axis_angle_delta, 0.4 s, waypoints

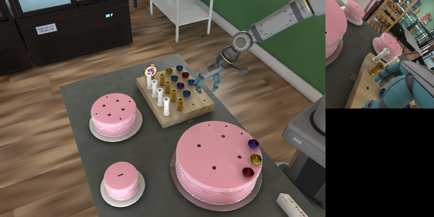R 284 -374 883, 0 1 -100, 85 -52 0, 39, tips 12 13 105, 21 65 105, 6 65 106. Base. Camera 885 158 1571, -42 -57 -70, -79 61 -2

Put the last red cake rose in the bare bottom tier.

position: -5.0 -16.6 -2.9; rotation: -0.02 0.00 -1.00 26.1; gripper: 3.9; thumb: 0.0 0.0 0.0; index: 0.0 0.0 0.0; middle: 0.0 0.0 0.0
